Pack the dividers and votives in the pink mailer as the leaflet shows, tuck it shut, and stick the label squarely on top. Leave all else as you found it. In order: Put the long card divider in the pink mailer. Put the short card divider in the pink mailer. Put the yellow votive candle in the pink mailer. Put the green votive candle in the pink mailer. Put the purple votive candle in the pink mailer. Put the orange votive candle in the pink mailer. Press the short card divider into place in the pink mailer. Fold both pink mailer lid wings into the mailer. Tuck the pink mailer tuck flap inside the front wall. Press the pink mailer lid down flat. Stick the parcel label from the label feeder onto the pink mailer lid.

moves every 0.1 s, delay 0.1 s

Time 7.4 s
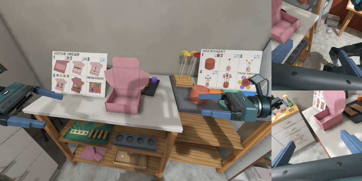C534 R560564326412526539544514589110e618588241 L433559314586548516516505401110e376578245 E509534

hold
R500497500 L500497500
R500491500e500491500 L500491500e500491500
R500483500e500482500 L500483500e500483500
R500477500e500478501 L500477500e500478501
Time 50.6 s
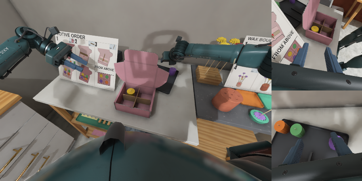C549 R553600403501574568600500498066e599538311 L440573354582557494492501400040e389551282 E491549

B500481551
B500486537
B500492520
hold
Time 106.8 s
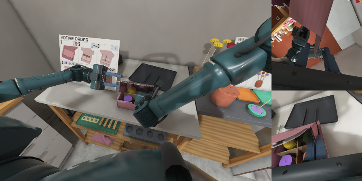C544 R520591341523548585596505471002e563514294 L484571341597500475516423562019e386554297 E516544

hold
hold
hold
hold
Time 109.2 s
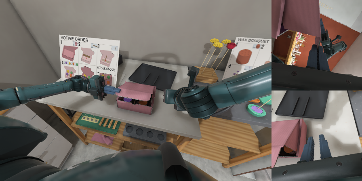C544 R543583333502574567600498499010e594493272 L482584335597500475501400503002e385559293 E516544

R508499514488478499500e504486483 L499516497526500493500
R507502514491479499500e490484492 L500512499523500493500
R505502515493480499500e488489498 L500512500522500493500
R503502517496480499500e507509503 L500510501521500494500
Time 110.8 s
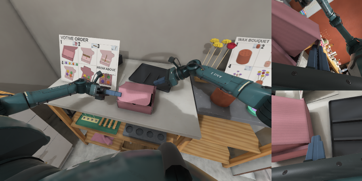C544 R522603373421558520525501597000e587556290 L483585337597501475488415449002e387562294 E516544

R466514510 L499486500472500506500
R476509503501500499500 L500492500484500503500
R485505498
R493503495
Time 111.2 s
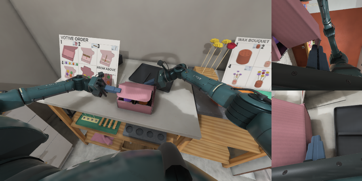C544 R513607374421558520525500597000e578559292 L483582338597500475492406467002e386560294 E516544

R497501495
hold
hold
hold
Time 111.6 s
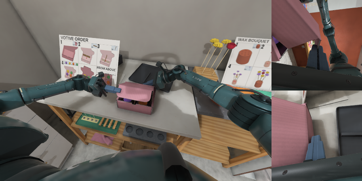C544 R513607373421558520525500597000e579559292 L483582337597500475492406467002e386560294 E516544

L500500500500500499524
hold
hold
hold
hold
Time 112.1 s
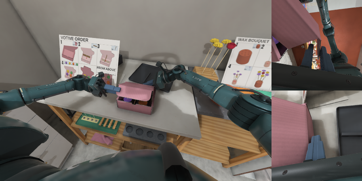C544 R513607373421558520525500597000e579559292 L483582337597500475491406467026e386560294 E516544

hold
L496500501
L489500503
L484500504
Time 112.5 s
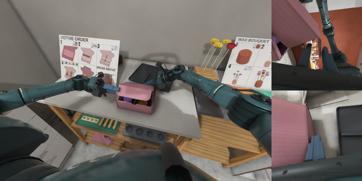C544 R513607373421558520525500597000e579559292 L481583338597500475491406467026e386560294 E516544

L484500504
L488498503500499502474
L495495500500498506500
L501492497501497512500
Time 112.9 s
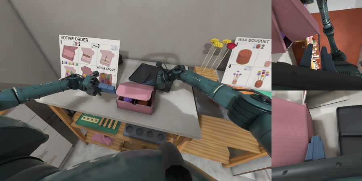C544 R513607373421558520525500597000e579559292 L476581339597503476495406467012e383557292 E516544

L505489494501495517500
L511488493501495516500
L519492492501497510500
L525497492
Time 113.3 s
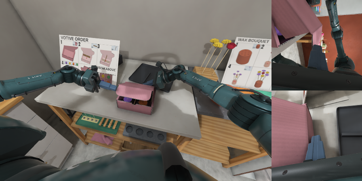C544 R513607373421558520525500597000e579559292 L481577336596524483517407466000e380550290 E516544

L528500492500499501500
L525500492
L518500494
L510500497e504499506
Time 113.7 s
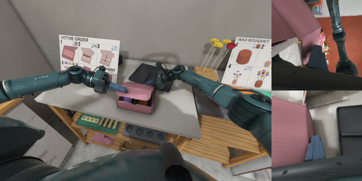C544 R513607373421558520525500597000e579559292 L491577333595525483518408466000e383553293 E516544

hold
hold
hold
R501500499 L501504501501500500500
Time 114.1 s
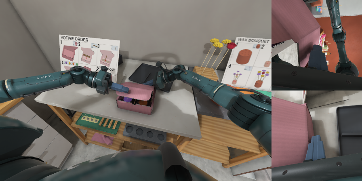C544 R513607373421558520525500597000e579559292 L492577333596525483518408466000e383552294 E516544

R501500498 L502508502503500500500
L502511502508500498500
L501511502515500496500
L501510502520500494500
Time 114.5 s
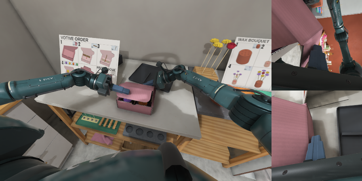C544 R513607372421558520525500597000e580559292 L493581334596523487514414451000e384554294 E516544

L501509502523500493500
L501510502524499494500
L501510503524499494500
L501509504524499493500
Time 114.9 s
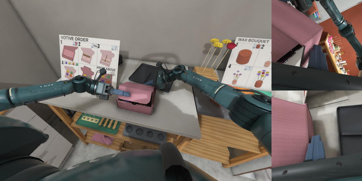C544 R513607372421558520525500597000e580559292 L493585334598518493508432427000e383558291 E516544

L501508504524499493500
L502508505524499494500
L502508506524499494500
L502509505524500494500
